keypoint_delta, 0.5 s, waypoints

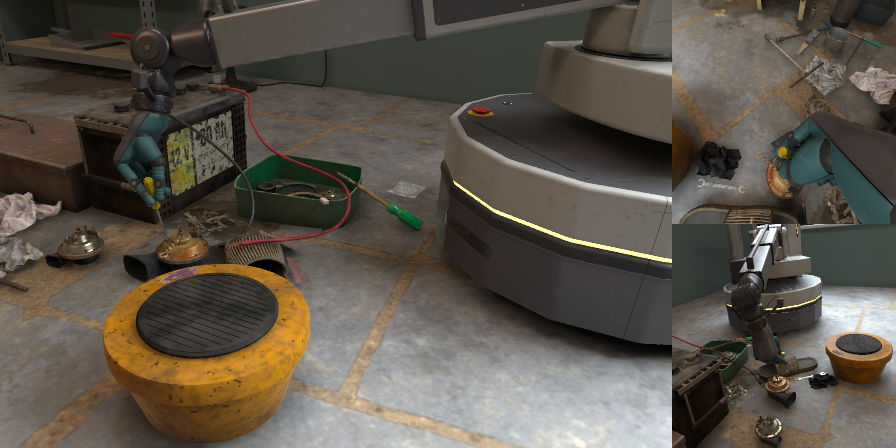R -281 366 822, 50 79 -36, -85 52 -3, 0, tips 16 48 120, 24 61 123, 5 37 117, -8 29 64, -17 31 56. Camera 517, 1 45 89, 100 -3 0

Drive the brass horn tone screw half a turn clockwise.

R501502502t500523486i495475491m501513507r500501499l501500502
